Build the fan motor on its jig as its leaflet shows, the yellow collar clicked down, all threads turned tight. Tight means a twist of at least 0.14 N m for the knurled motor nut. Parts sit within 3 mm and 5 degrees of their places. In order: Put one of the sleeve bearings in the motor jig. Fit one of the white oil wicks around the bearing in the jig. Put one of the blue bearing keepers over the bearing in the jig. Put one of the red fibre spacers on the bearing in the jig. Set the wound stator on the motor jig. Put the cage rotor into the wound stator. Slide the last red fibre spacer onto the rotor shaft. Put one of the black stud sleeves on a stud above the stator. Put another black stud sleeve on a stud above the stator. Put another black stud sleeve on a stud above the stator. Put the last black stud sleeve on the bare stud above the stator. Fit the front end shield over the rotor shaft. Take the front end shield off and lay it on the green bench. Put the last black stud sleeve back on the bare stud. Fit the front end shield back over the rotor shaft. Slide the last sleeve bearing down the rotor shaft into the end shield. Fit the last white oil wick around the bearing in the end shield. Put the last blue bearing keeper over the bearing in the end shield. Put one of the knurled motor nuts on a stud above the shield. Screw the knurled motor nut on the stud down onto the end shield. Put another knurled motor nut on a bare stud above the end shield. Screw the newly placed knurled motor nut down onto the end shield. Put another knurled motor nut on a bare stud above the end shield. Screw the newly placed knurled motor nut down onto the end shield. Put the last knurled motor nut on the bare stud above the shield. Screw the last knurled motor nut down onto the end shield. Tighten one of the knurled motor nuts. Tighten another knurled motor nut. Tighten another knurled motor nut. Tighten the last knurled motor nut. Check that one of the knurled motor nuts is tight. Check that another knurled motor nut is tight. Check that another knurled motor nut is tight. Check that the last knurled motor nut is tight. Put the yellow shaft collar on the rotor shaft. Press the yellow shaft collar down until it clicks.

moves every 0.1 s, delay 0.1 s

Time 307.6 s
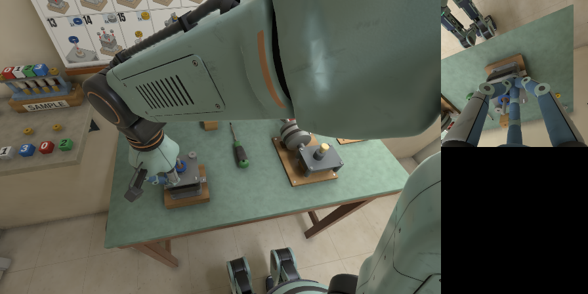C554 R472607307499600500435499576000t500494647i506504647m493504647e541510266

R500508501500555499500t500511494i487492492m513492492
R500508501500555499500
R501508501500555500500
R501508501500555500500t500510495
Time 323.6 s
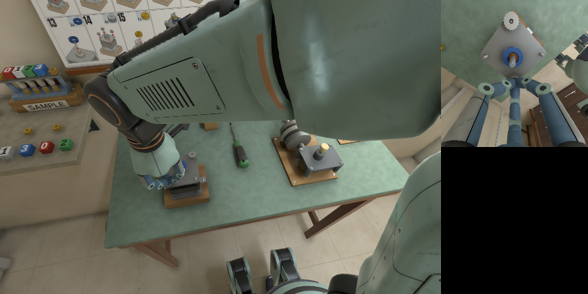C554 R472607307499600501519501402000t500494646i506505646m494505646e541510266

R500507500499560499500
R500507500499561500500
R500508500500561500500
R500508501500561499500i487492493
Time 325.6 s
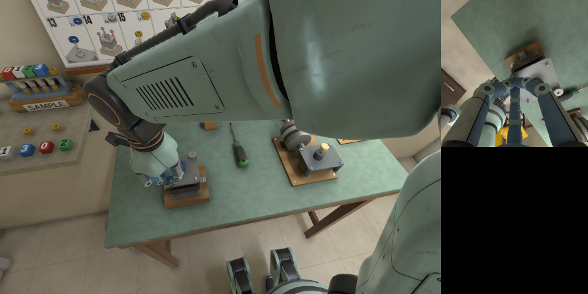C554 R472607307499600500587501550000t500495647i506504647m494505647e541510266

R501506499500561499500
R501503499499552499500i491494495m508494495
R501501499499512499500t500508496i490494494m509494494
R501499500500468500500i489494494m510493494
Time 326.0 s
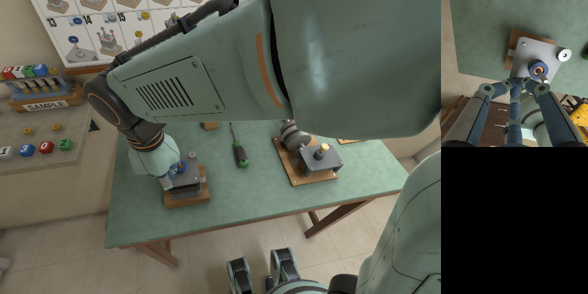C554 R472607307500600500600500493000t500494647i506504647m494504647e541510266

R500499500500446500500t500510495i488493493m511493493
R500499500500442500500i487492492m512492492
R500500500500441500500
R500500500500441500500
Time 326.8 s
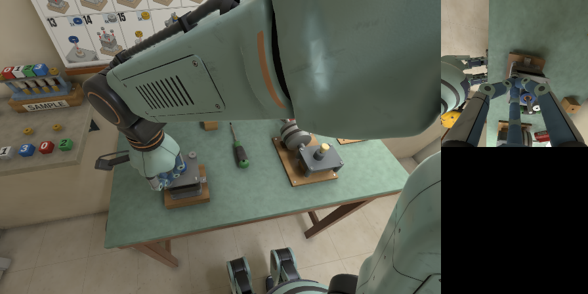C554 R472607307500600500493500600000t500494647i506504647m494504647e541510265

R500500500500441500500t500504498i495497497m505497498
R500500500500441500500m505497497
R500500500500441500500
R500500500499442500500
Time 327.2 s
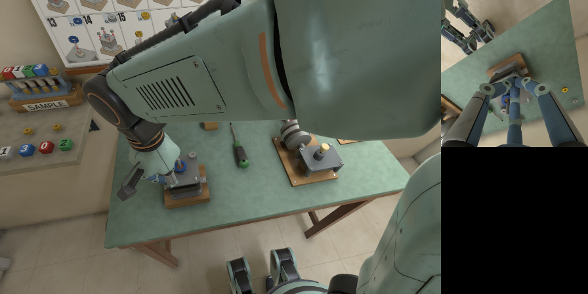C554 R472607307500600500418499558000t500494647i507505647m494505647e541510265

R500500500499442500500
R500500500500441500500m505497497
R500500500500441500500
R500500500500442500500
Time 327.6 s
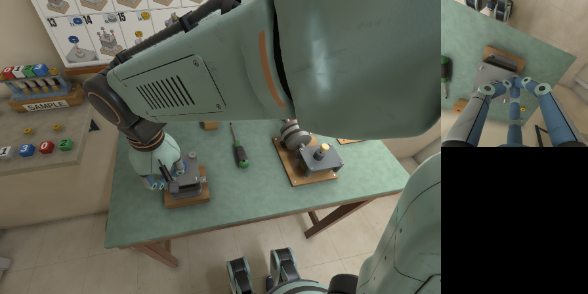C554 R472607307500600500403500475000t500494647i506505647m493505647e541510265

R500500500500441500500
R500500500500440500500t500504497
R500500500500441500500i495497497
R500500500500442500500
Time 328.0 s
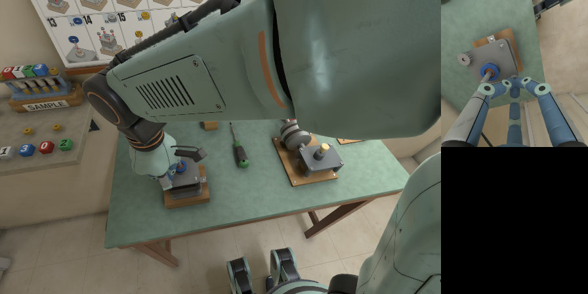C554 R472607307500600500458500409000t500494647i506505647m493505647e541510265

R500500500500442500500t500504498
R500500500500445500500
R500500500500465500500
R500500500500488500500
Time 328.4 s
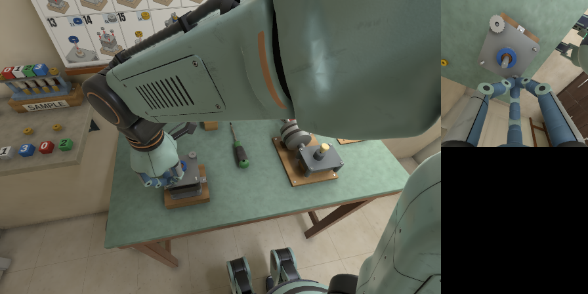C554 R472607307500600500529500404000t500493647i507504647m494505647e541510265

hold
hold
R500502500500476500500
R500504500500459500500
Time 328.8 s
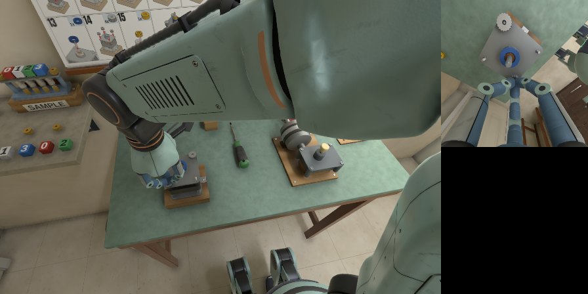C554 R472607307500600500544500410000t500493647i507504647m494505647e541510265

R500506500500491500500
R500507500500534500500t500506497i493496496m506496496
R500508500500555500500t500509496i489494494m510494494
R500508500500560500500t500510495i488492493m512493493
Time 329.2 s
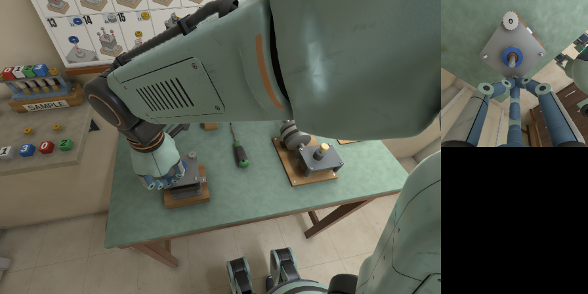C554 R472607307499600501519501402000t500494646i506505646m494505646e541510266

R500508500500560499500
R500507500499560499500i488492493m512492493
R500507500500561500500t500510495i487492493
R500507501500561500500
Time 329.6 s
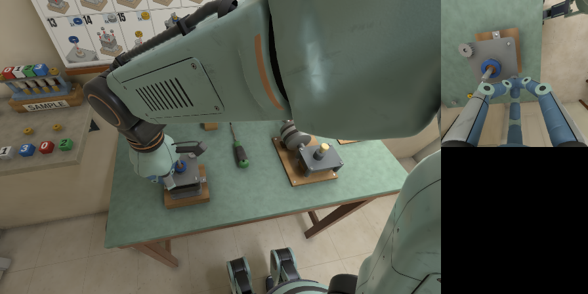C554 R472607307500600500437500422000t500495646i506504646m494505646e541510266

R500507501500560500500
R500508501500560499500
R500508501500560499500
R500508501500561500500
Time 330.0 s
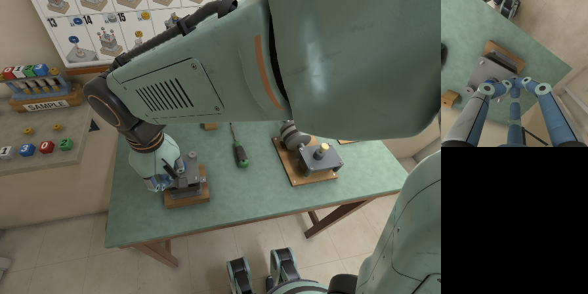C554 R472607307500600500400500499000t500495646i506504646m494505646e540510266

R501508501500561500500
R501508501500560499500
R501508501500560499500
R501508501500560499500
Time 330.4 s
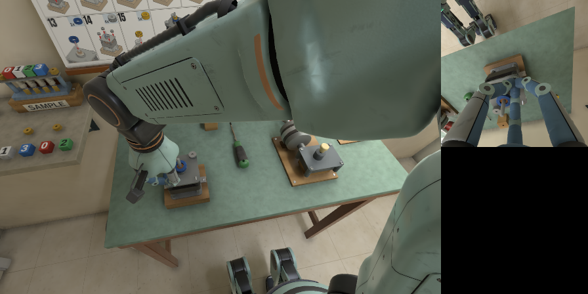C554 R472607307499600500436499576000t500495646i506504646m494505646e541510266

R502508501500560499500
R502508501500560499500
R502508501500560499500
R502508500500561499500
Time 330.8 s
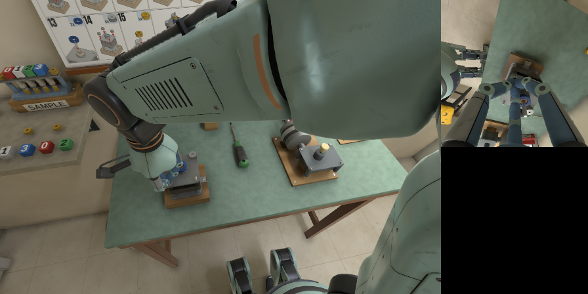C554 R472608307499600500518500598000t500495646i506504647m495505646e540510266

R502508500500560499500
R502508500500560499500
R502508500500560499500
R502507499500561499500
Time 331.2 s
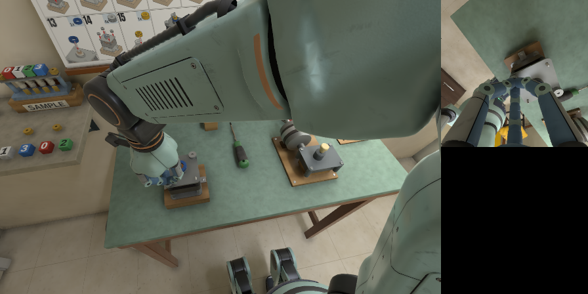C554 R472608307499600500587501549000t500495646i506504647m494504646e540510266

R501505499500560499500
R501503499500552499500
R501501499499511500500
R501499499499468500500
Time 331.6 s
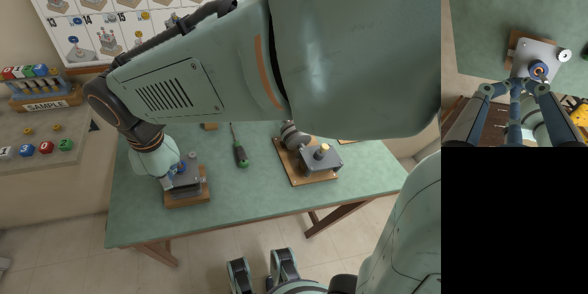C554 R472607307499600500600501494000t500494647i506504647m494504647e541510266

R500498500500447500500
R500499500500442500500
R500500500500441500500
R500500500500441500500
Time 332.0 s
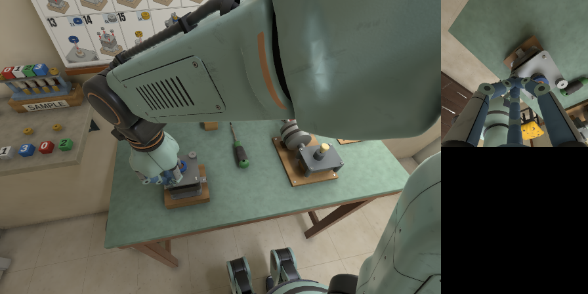C554 R472607307500600500572500569000t500494647i506504647m494504647e541510265

R500500500500441500500
R500500500499442500500
R500500500499441500500
R500500500500441500500t500504498i495497497m504497497
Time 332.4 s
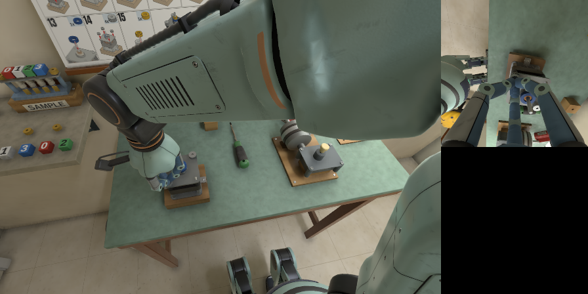C554 R472607307500600500493500600000t500494647i506504647m494504647e541510265

R500500500500441500500
R500500500500441500500
R500500500500441500500
R500500500500441500500
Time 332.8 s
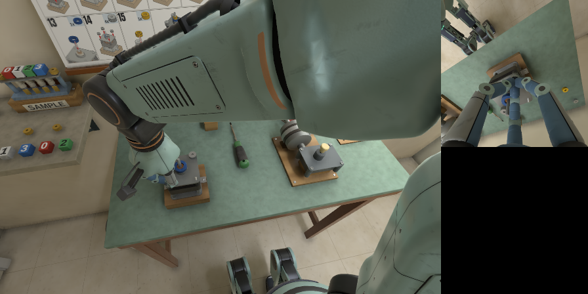C554 R472607307500600500419499558000t500494647i506505647m493505647e541510265

R500500500499441500500t500504498i495497497
R500500500499441500500
R500500500500442500500
R500500500500441500500m505497498
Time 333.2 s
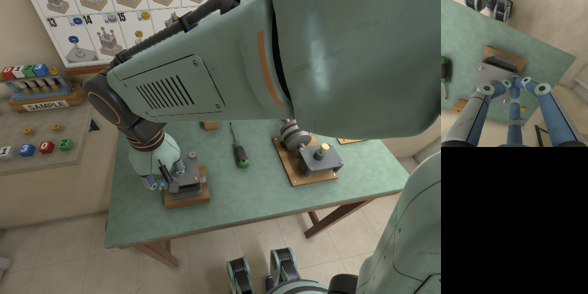C554 R472607307500600500403500475000t500494647i506505647m493505647e541510265

R500500500500441500500
R500501500500441500500
R500500500500441500500m505497497
R500500500500441500500
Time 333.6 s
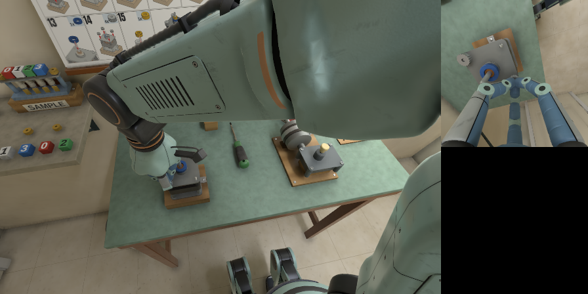C554 R472607307500600500458500409000t500494647i506505647m493505647e541510265

R500500500500441500500
R500500500500445500500
R500500500500465500500
Ri495498497
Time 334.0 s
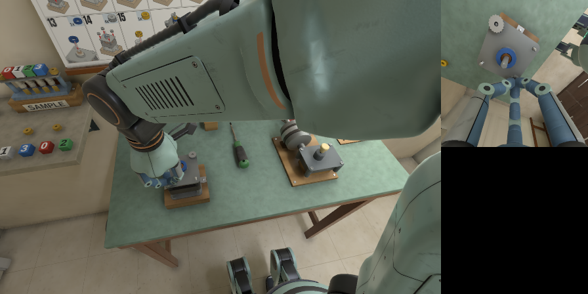C554 R472607307500600500529500404000t500494647i506505647m493505647e541510265

hold
Rt500503497
R500500500500496500500
R500502500500476500500t500503498
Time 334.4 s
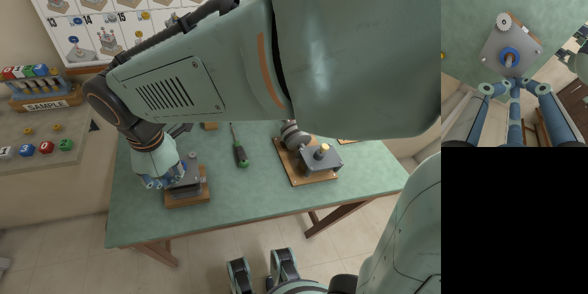C554 R472607307500600500533500406000t500493646i506505647m494505647e541510265

R500504500500462500500
R500506500500492500500
R500507500500534500500
R500507500500555500500t500507497i492495496m508495496
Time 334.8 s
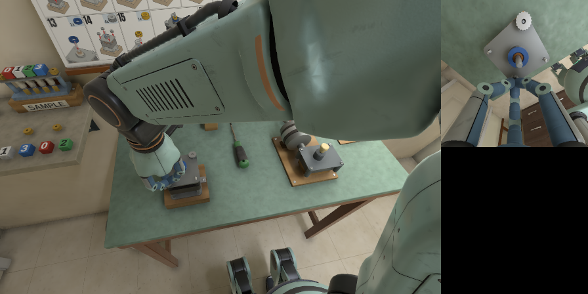C554 R472608307499600501540501408000t500493646i506505646m494504646e540510266

R500507500500560500500t500510495i488493493m511493493
R500507501500560500500
R500507501499560499500i488493493m511493493
R500507501499561499500
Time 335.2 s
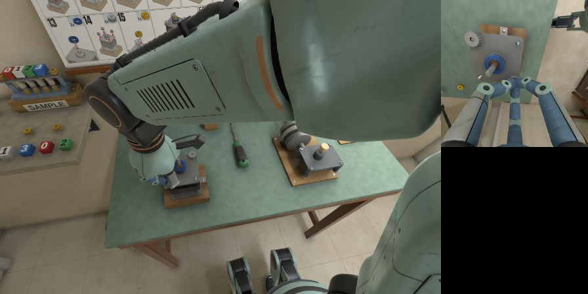C554 R472608307499600500455500411000t500495646i506504646m494505646e540510266

R500507501500560500500t500509496
R500507500500561500500t500510496i487492494m511492494
R500507500500561499500t500509496i488493494m510492494
R500507500500560499500i487492493m511492493
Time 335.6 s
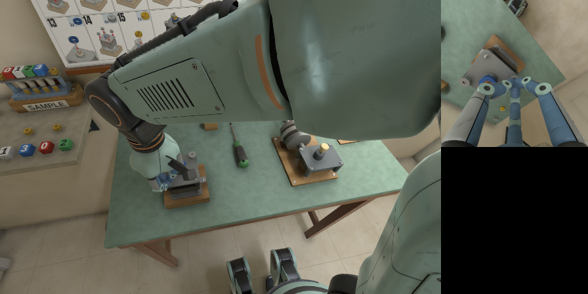C554 R472608307499600500403500478000t500495646i506504646m495505646e540510266

R500508500500560500500t500510495
R500508500500561500500
R500508500500560500500
R500508500500560499500
